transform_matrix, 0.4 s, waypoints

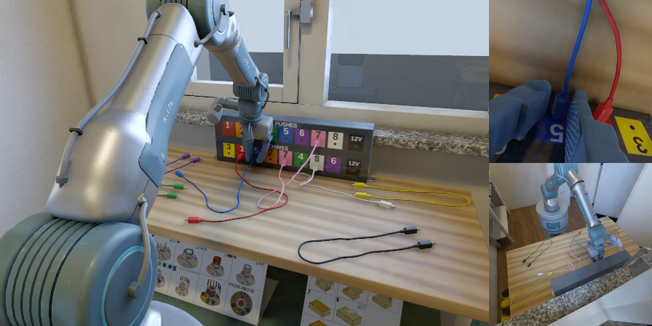R 692 326 47, 25 23 -94, -33 93 14, 21. Base. Camera -60 -317 460, 68 61 -40, 66 -75 -3
matrix: -0.912 -0.326 0.248 0.692 -0.272 0.935 0.230 0.326 -0.307 0.142 -0.941 0.047; gripper: 0.021
base: 0.000 0.000 0.000

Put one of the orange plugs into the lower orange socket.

matrix: -0.773 -0.614 0.159 0.644 -0.552 0.775 0.308 0.336 -0.312 0.151 -0.938 0.067; gripper: 0.034
